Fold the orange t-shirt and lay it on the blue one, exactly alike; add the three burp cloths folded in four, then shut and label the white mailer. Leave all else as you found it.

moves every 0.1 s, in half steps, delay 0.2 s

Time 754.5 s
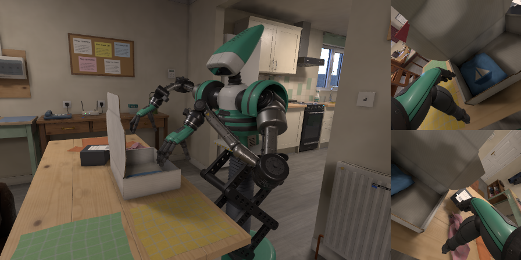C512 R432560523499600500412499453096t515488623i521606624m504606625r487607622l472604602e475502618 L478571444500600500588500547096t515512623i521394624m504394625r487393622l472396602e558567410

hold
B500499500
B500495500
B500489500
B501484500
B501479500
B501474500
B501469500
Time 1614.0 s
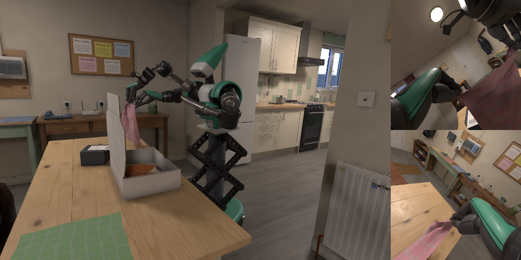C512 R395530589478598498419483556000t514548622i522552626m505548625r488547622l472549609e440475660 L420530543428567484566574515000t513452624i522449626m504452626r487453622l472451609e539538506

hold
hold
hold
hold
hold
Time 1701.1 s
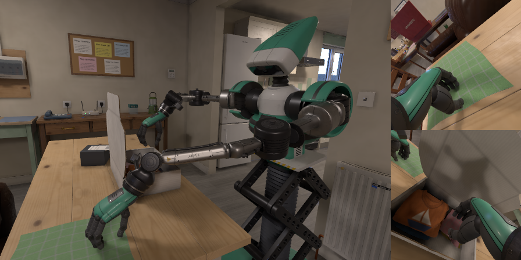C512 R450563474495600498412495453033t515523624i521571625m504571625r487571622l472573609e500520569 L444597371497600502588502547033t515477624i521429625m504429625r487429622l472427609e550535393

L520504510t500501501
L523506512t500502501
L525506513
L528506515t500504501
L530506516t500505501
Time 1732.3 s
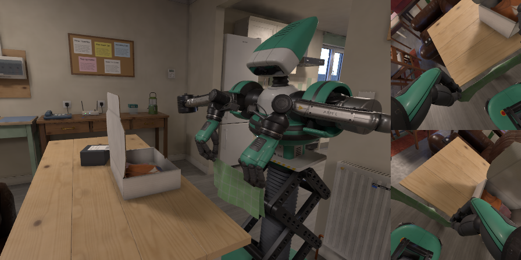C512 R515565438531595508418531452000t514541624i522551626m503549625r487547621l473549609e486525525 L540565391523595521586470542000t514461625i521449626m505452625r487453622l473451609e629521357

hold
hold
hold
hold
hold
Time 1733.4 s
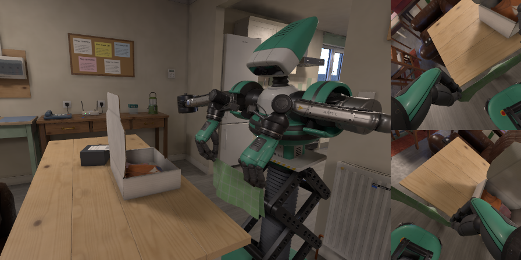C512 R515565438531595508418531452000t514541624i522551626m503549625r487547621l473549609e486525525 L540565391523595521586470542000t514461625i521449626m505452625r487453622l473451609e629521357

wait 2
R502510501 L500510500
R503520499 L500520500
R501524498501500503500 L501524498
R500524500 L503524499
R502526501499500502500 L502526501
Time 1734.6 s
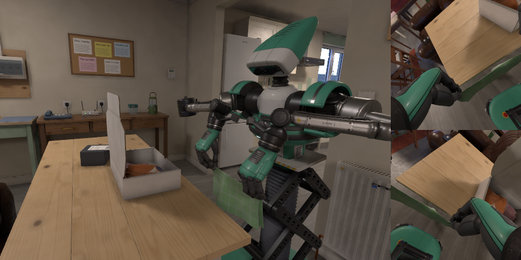C512 R515575438529595507417529452000t514541624i522551626m503549625r487547621l473549609e487530525 L540575391523595520586471542000t514461625i521449626m505452625r487453622l473451609e630523358

R473520486497500505500 L473520486497500505500
R470520484497500505500 L470520484497500505500
R470520484496500507500 L471520482497500505500
R470520484496500507500 L471520482498500508500
R472520485497500505500 L472520485498500508500
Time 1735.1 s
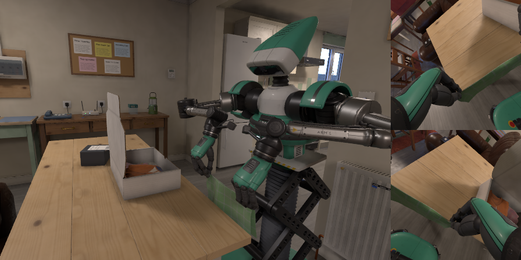C512 R509581435525597505416524451000t514541624i522550626m503549625r487547621l473549609e487531525 L534581388519597518587475543000t514461625i521449626m505452625r487453622l473451609e626525357

R473520486498500503500 L474520484
R475520487498500503500 L476520485498500503500
R475520487497500505500 L478520487497500505500e482502499
R477518488 L477518488e485506498
R477518488496502502500 L477516488498500503500e484508500
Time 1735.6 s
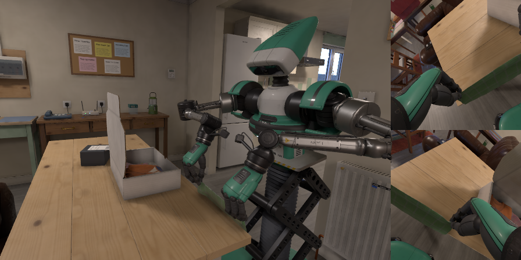C512 R501586430520598503415519451000t514541624i522550626m503549625r487547621l473549609e488533524 L526586383514598516588480543000t514461625i521449626m505452625r487453622l473451609e622528357

R479516488496502502500 L479516488498500503500
R480514490498500503500 L479514488498500503500
R480514490 L481514489
R481512489498500503500 L481512489498498503500
R483510490 L483512490
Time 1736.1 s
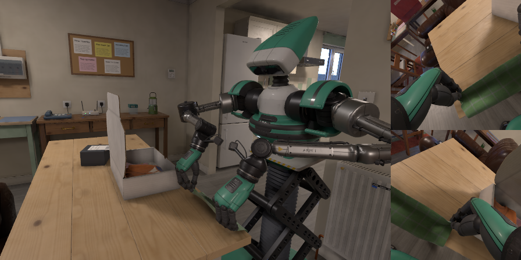C512 R495591427518598501414516451000t514541624i522550626m503549625r487547621l473549609e488535523 L520591380511598515589484543000t514461625i521449626m505452625r487453622l473451609e618530357

R485508493 L485510493499500502500
R492504498
hold
R500500500
hold
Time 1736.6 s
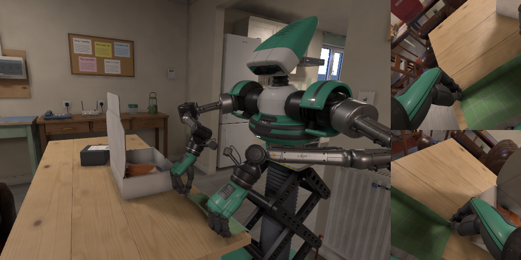C512 R491594425516599500414514450000t514541624i522550626m503549625r487547621l473549609e489536522 L516594378509599514589485544000t514461625i521449626m505452625r487453622l473451609e615532357

hold
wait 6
Rt506535481i497479489m502492495r500501501l499501500 L498500499t505463480i498521489m500508495r500499500l499499500
R498498499t503519491i498492496m501501499r500509501l498507501 Lt503479490i499508495m500498498r499492500l499494501
Rt501495499i499511501m501514501r498519502l498516501 L498498499t501504498i500489500m500488500r499484501l498484501
R498496499t501482500i499513499m500520501r500518500l500518501 L498496499t501517500i500487499m501484501r499479500l500478500
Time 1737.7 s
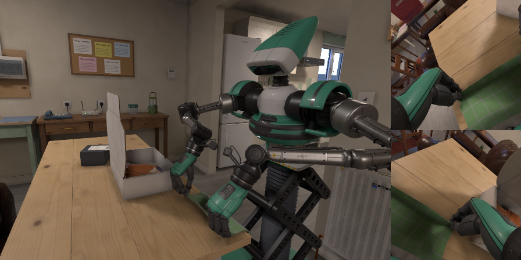C512 R491594425516599500414514450000t514541624i522551626m503550625r487547622l472550609e489536522 L516594378509599514589486544000t514460625i521449626m503452624r487453622l472450609e615532357

R497496498t502479501i500518499m501518500r501512499l501515500e497492498 L497496498t500520501i500483499m501479501r500484500
R497494498t501484501m500510500r502508499 L497496498t500516501i500487500m500486501r501492499l501491499
R497494498t500494501i500507500m500503500l501505499 L497494498t500505500i500493500m500493500r501496499
R497492498 L497490498
R498490499t500501500m500499500 L498490499i500501500m500501500
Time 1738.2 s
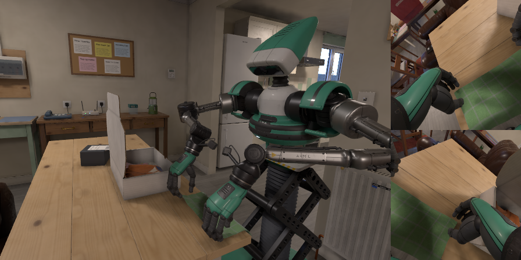C512 R490593424516599500414514450032t515523624i521570625m504571625r488568622l472570610e488535522 L515593377509599514589486544032t515477624i521430625m504430625r487431622l472428609e614532357

R498486499t500501500 L498486499
R500478500 L500478500
R503470502 L503468502
R507460504 L507460504
R509456505 L509456505
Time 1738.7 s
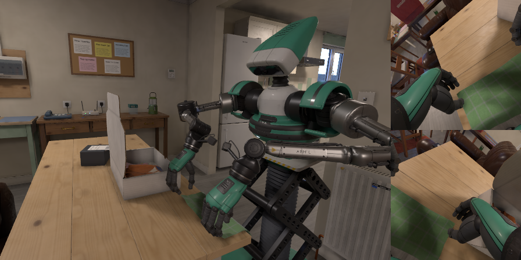C512 R489589424516599500414514450032t515523625i521570625m504570625r488570622l472572609e488534522 L515589377509599514589486544031t515477624i521430625m504430625r487429621l472428609e614532357

R507470504 L505470503
R503490502
hold
hold
R511494505497498505500t500497500i500503500m500503500r500503500l500503500 L499494497499508502500t500503500i500496500m500496500r500496500l501496500
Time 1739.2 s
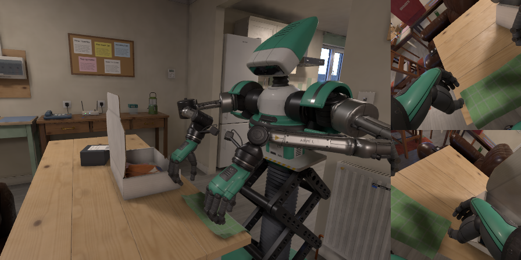C512 R491582425516599500414514450032t515524625i521570625m504570625r488570622l472572609e487531522 L516582378509599514589486544031t515477624i521430625m504430625r487429621l472428609e615529356

R522488511494498510500t500492500i500508500m500509500r500509500l500508500 L499486495501514503500t500505500i500494500m500495500r500495500l501494500
R525488513494498513500t500487500i500513500m500513500r500512500l500513500e498490511 L499482495501516503500
R527490514494498513500r500511500 L499482495500518504500
R528488512493498515500 L498482492500520504500
R530490511493496515500 L496482491501522505500
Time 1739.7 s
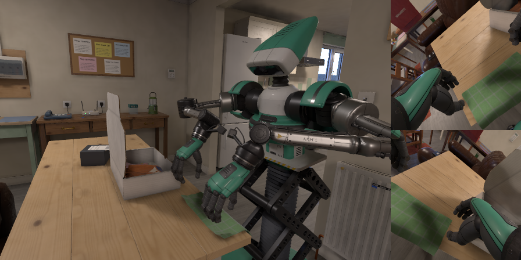C512 R495580427509600496414505449050t515515625i521580625m504580625r488580622l472582609e487530524 L515579377509599513593487534041t515481624i521425625m504426625r487425621l473423609e616528356

R532492510491496515500 L495480492501524505500
R530494511492496516500 L495478492500524504500
R530496511491496518500 L496476491500524504500
R531496507490498520500 L495476492501526505500
R532502505489500522500 L495478492504526505500
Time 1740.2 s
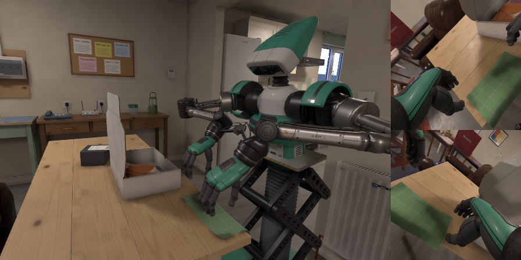C512 R502578430494599489416488446058t515510625i521583625m504583625r488584622l472586609e487530525 L514574375507599511599491513042t515481624i521425625m504425625r487424621l473422609e618527356

R531506503488500523500e502508473 L495478490505526503500
R533508499487500525500e505510465 L493476489506528501500e488494497
R535510496486500527500e507514457 L494476491508528502500
R536512491484500526500 L494474491508528502500
R537516490484500526500 L494478491506528501500
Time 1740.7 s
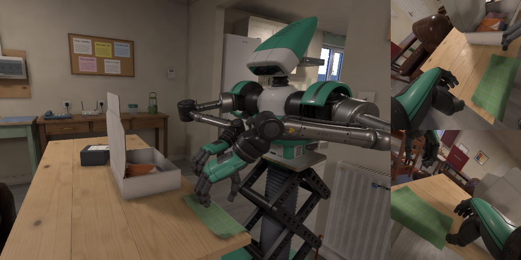C512 R511579430472593478422464449058t515510625i521583625m504583625r488584622l472586609e488533520 L513568372507599514599495487042t515481624i521425625m504425625r487424621l473422609e617526356

R533518487486500527500 L492476490505528503500
R532520486486500527500 L494476491507528504500
R532520486484500526500e527534451 L494476494508528502500
R530520485485500524500e530544462 L493478496506528501500
R528522484488500521500e532550475 L492478498505528499500
